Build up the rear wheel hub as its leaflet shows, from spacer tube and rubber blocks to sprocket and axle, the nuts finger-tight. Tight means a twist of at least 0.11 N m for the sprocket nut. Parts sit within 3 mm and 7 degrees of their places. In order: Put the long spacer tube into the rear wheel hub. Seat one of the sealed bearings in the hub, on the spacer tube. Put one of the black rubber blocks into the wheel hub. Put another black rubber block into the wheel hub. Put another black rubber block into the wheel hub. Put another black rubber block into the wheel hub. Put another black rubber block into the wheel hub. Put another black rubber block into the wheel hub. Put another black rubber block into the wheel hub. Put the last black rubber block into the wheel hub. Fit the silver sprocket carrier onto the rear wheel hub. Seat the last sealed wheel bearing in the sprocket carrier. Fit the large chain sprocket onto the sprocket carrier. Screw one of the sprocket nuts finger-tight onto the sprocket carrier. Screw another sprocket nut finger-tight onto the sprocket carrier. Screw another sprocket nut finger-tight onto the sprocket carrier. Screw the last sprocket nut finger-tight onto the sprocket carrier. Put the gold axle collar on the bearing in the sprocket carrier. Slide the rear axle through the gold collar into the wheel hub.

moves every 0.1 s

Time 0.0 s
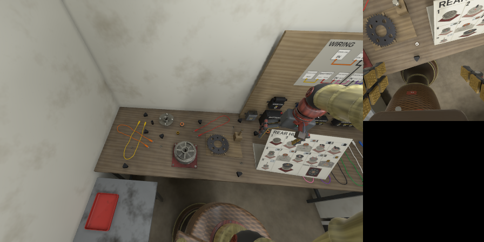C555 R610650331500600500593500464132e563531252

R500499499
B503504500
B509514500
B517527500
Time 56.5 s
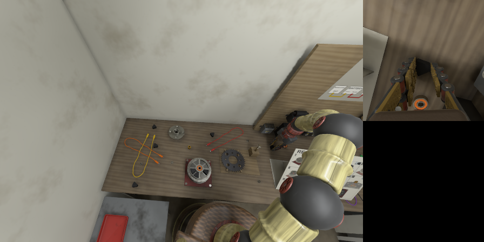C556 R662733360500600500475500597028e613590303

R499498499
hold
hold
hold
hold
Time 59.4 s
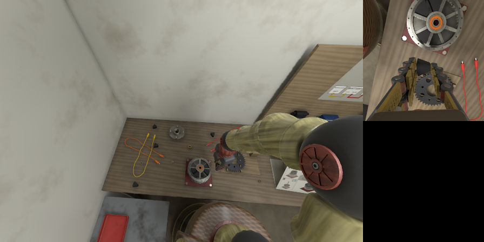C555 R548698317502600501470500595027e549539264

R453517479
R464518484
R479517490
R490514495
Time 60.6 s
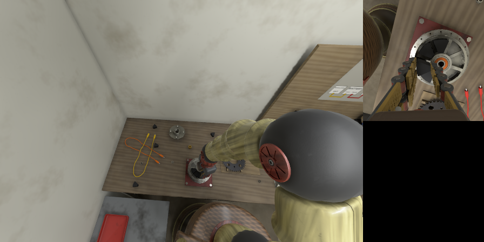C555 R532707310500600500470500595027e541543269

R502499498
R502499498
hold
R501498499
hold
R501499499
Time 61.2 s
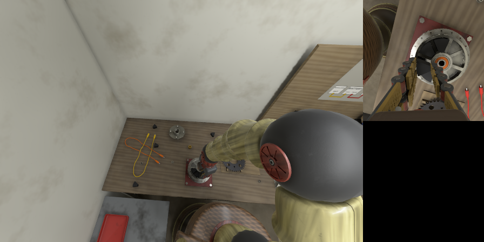C555 R532708310500600500470500595027e542543269

R501503499500499500500
R500507499
R500508499
R500507498
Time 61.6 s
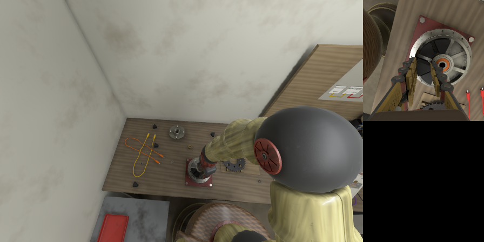C555 R532710310500600500469500595027e541545272

R501504498
hold
hold
R500498499500500500510
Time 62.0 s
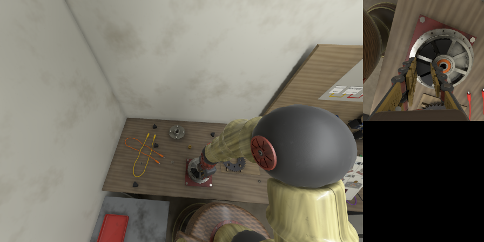C555 R532712310500600500469500595027e541546273

R500499499500500500505
hold
hold
hold
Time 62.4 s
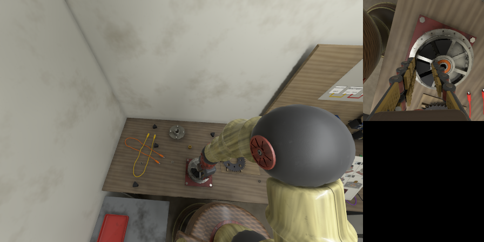C555 R532712310500600500469500595032e541546274

hold
hold
hold
R500491499500500500511
R498485502500502500500
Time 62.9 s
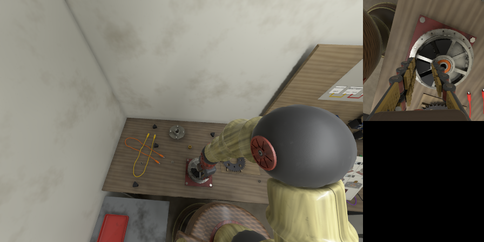C555 R532711310500600500469500595032e541545272

R489484511500505500500
R480487522500509500500
R470492535500512500500
R463497543500515500500
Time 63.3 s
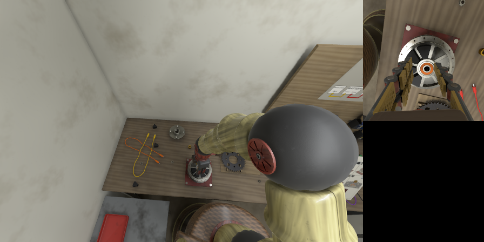C555 R523706320500600500481500598043e537544274

R460501546500516500500
R459502546500516500500
R459503546501516501500
R460504546501516501500
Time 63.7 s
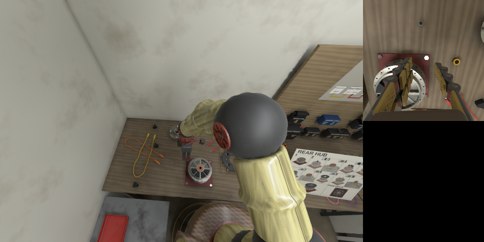C556 R506707340501600499505501600043e528552285

R460506546501516501500
R459507547501516501500
R459508546501516501500
R460508546501517501500
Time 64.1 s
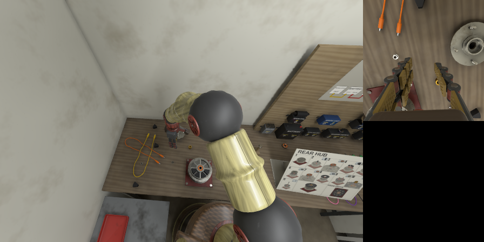C556 R488710360501600499529501596043e518563298

R460508546501517501500
R460508546501516501500
R460509546502516500500
R460510546502516500500
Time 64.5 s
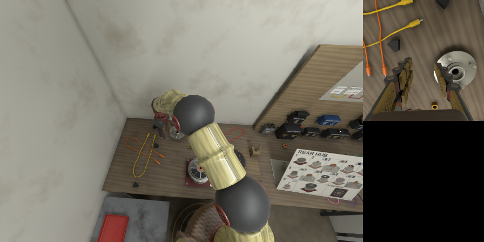C556 R471715381501600499552501586043e509579310

R460512545502516501500
R462513543501516501500
R468514536501513501500
R476514528502510501500
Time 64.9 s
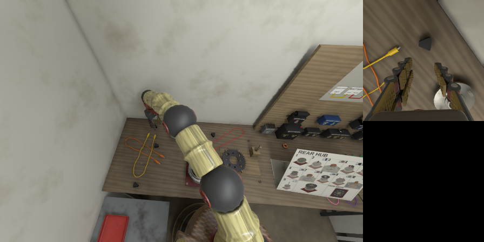C556 R455721399501600498569500572043e501601319

R485512518
R492509509
R498504503501500501500
hold
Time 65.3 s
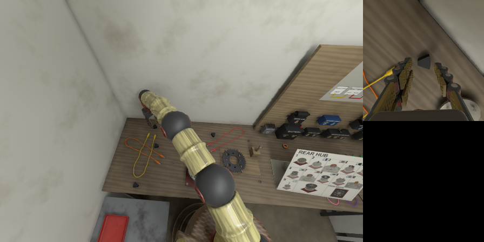C556 R450726404501600499573500569043e498611322

hold
hold
hold
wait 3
R501497498
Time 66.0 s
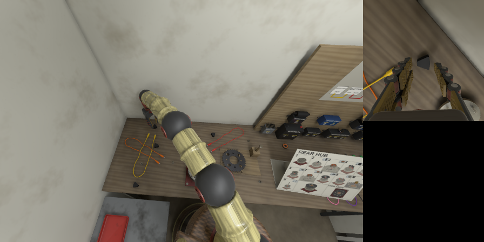C556 R450726405500600499573500569043e498611322

Re497505503
R501497498
hold
hold
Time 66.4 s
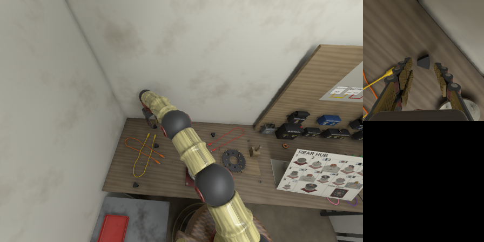C556 R450725405500600499573500569043e498610322

R501505498
R501512498
R501516498
R501511499
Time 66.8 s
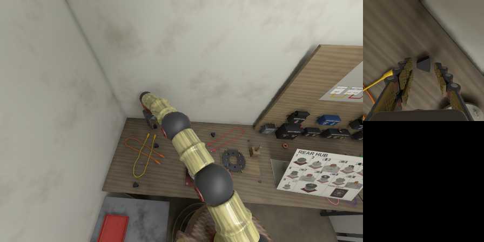C556 R450730405500600499573500569043e498613323

R501506497
hold
R501497498
R501497499501500500460
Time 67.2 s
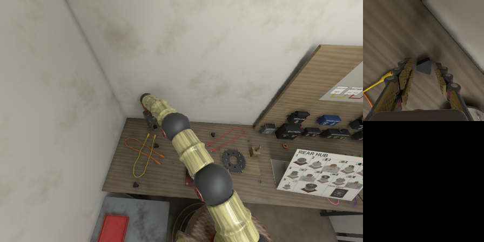C556 R451732404500600499573500569043e498614323

R501498499500500500460
R501499498500500500460
hold
R501497498500500501461
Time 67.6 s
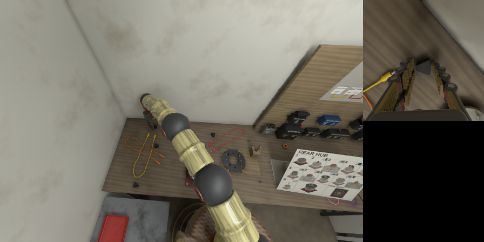C556 R451733404501600500573500569032e498615323

hold
hold
hold
hold
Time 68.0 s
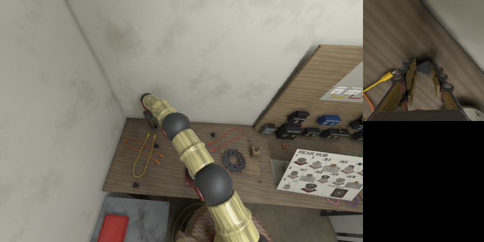C556 R451732404500600499573501569027e498614323

hold
R502491497
R505483494501499500500
R515475486501498500500
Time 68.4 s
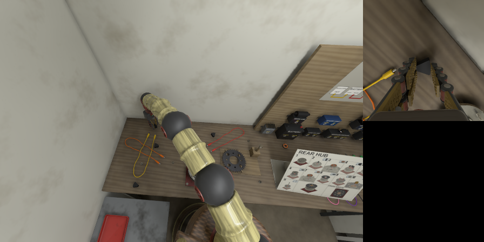C556 R452730403500600500572500569027e499610322

R527473475500497500500
R537474466499496500500
R543477460499495499500
R546480458499494499500
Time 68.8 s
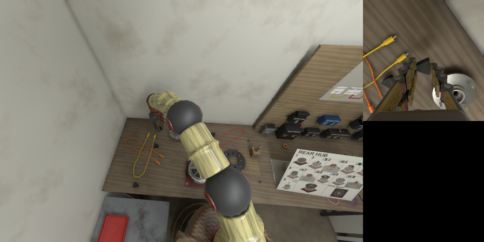C556 R465720391499600501568500573027e506587315

R546482457499494499500
R546484457498495499500
R546485457498495499500
R546485457499494499500
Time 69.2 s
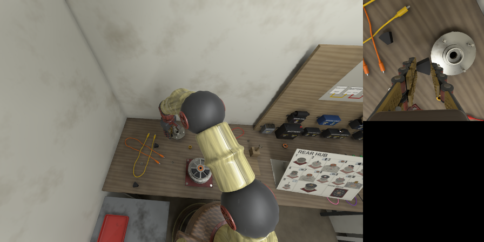C556 R485713373499600500562500579027e517569305

R547485457499494499500
R547486457499495499500
R547488457499495499500
R547489457499495499500
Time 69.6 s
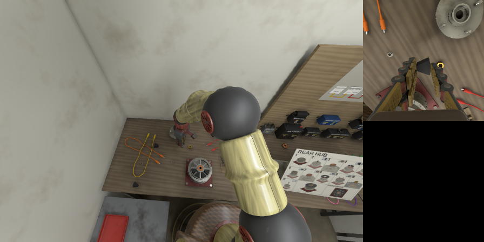C556 R504708355499600501555500583027e527556294

R547489457499495499500
R547490457499495499500
R546492458499495499500
R539497463499495499500
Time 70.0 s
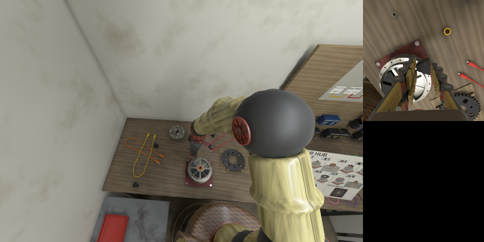C556 R524705337499600501549500587027e538547282

R531501471499496499500
R521505481
R512506490
R505504495
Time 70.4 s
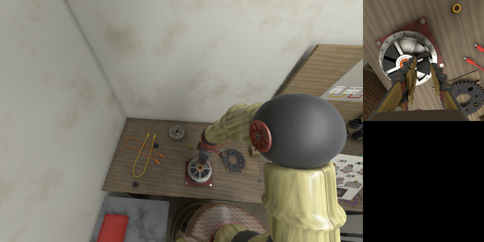C555 R533707328500600500546500589027e542546279

hold
hold
hold
R502503499
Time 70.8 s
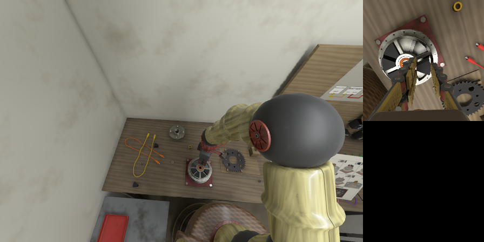C556 R534707328500600500546500589027e542546279

R502507499500499500500
R501509500
R501507500
R501504498
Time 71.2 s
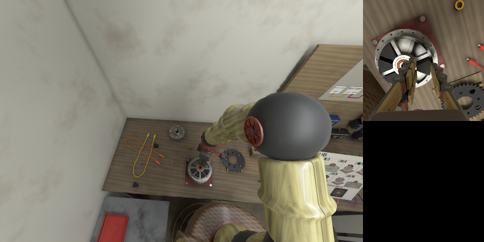C556 R534711328501600499545500589027e542549282

R501500498501500501500
hold
hold
hold
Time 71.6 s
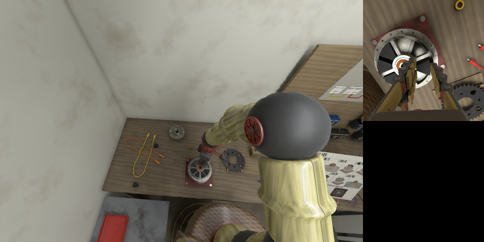C555 R534712328500600500545500589027e542549283

R500499499
R499499499
R499500499
hold
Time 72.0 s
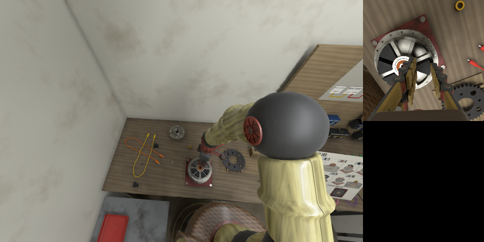C556 R534712328500600500545500589027e542549283

hold
hold
R501498499500500500510
R501498499500500500505
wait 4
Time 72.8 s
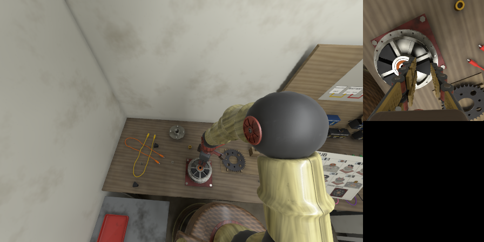C556 R534712328500600500545500589028e542549283

hold
hold
hold
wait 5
R501491499500499500511
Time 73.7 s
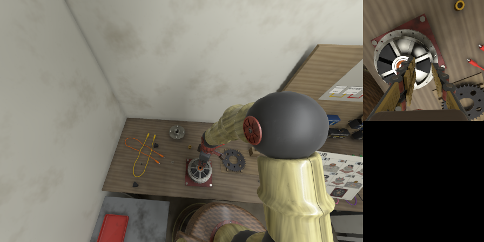C556 R534712328500600500545500589032e542549283

R502484502500498500500
R506483512500496500500
R512487523500494500500
R518495537500492500500
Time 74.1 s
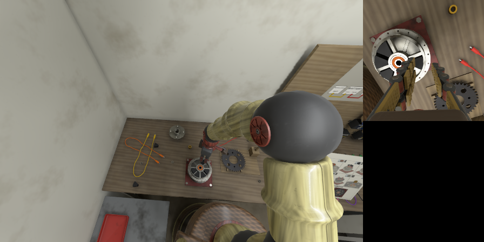C555 R536706334500600500540500592032e544547282

R522502548500489500500
R524509553500488500500
R524512553501488500500
R524514552501488500500
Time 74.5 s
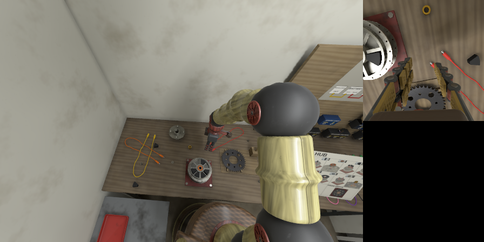C556 R546710355499600499524501597043e549555295

R524515551501487499500
R524518550502487499500
R523520548502488500500
R519520540502490500500
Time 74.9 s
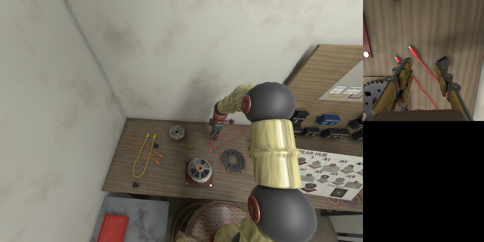C556 R556718377499600499505501600043e554568310

R514519530502492500500
R508516517501495499500
R504512507501498499500
R501505502
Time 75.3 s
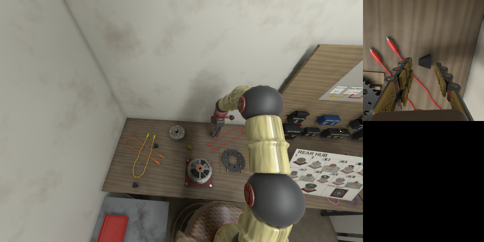C556 R560726386500600499497501600043e556577317

hold
hold
hold
R501499499
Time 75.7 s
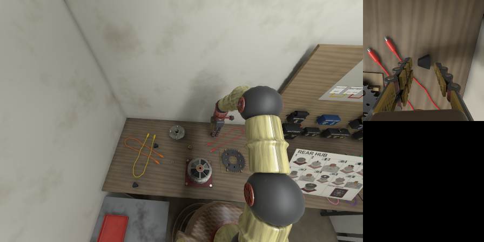C556 R560726386500600500497500600043e556578317

hold
R500500499
R500505499
R501512499501499500500
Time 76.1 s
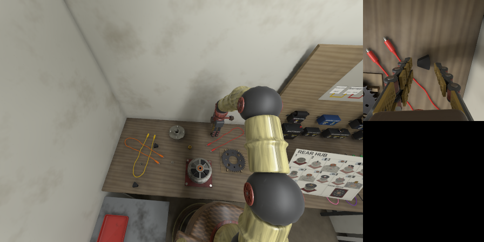C556 R560727387500600500497500600043e556579318

R501515499
R500512498
R500506498
hold
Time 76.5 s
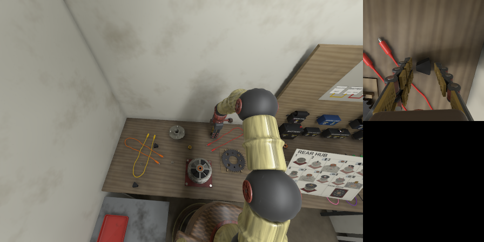C556 R560733386500600500496500600043e556582320

hold
R501498499500500500460
R501498499500500500460
R500499499500500500460
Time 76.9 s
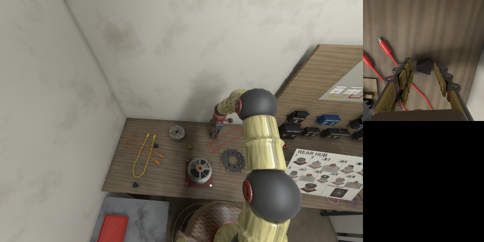C556 R561733387500600500496500600043e556582320

hold
R500498499500500500460
R501498499
hold
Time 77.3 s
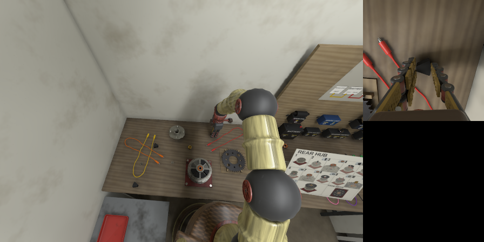C556 R560733387500600500496500600028e556582320

hold
hold
hold
hold
hold
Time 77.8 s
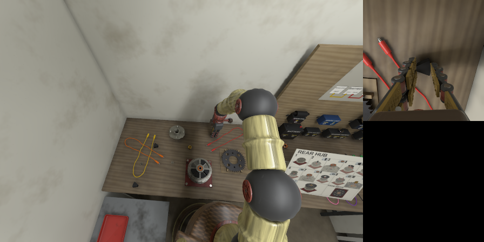C556 R560733387500600500496500600027e556582320

R500490498500499500500
R498482495
R492474485500497500500
R486470473500496500500
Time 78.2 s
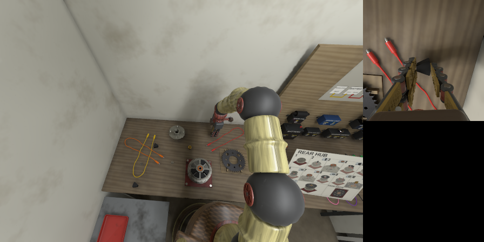C556 R559727384500600500494500600027e555577316

R479469462500495500500
R474471454499494501500
R472474450499493501500
R472476450499493500500
